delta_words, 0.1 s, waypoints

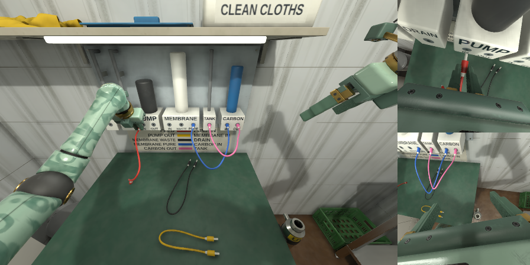R 306 134 297, -20 83 52, 94 1 34, 110. L -277 315 527, 1 86 51, 100 0 -1, 13. Base. Head 0 33. Camera 620, 0 55 84, 100 0 0

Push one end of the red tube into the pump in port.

R near 1 tipaway 1 L left 1 down 5 away 9 tipaway 0 close 13 B500500500 E503502
